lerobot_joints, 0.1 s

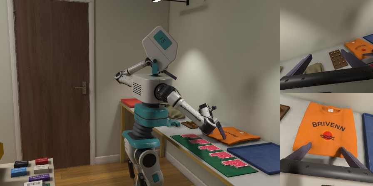R joints 45 37 -62 112 -152 82 57, 532 -139 42, 56 6 -83, 11 -99 0, 128. L joints 89 108 -42 140 -83 68 29, 389 357 428, 86 -9 -51, -14 -99 -7, 128. Torso joints 385. Base. Camera -659 -1683 664, 34 93 -17, 94 -34 2
{"right_j1.pos": 45.2, "right_j2.pos": 36.5, "right_j3.pos": -61.7, "right_j4.pos": 112.0, "right_j5.pos": -151.6, "right_j6.pos": 81.6, "right_j7.pos": 56.6, "right_grip.pos": 100, "left_j1.pos": 89.0, "left_j2.pos": 108.4, "left_j3.pos": -41.7, "left_j4.pos": 139.6, "left_j5.pos": -83.4, "left_j6.pos": 67.8, "left_j7.pos": 28.9, "left_grip.pos": 100, "t1.pos": 385.3, "forward.pos": 0.0, "left.pos": 0.0, "turn_left.pos": 0.0}

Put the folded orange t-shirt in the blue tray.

{"right_j1.pos": 44.9, "right_j2.pos": 36.5, "right_j3.pos": -61.9, "right_j4.pos": 111.6, "right_j5.pos": -151.7, "right_j6.pos": 81.1, "right_j7.pos": 56.6, "right_grip.pos": 100, "left_j1.pos": 88.9, "left_j2.pos": 108.2, "left_j3.pos": -41.7, "left_j4.pos": 139.5, "left_j5.pos": -83.5, "left_j6.pos": 67.9, "left_j7.pos": 29.0, "left_grip.pos": 100, "t1.pos": 385.1, "forward.pos": 0.0, "left.pos": 0.0, "turn_left.pos": 0.0}
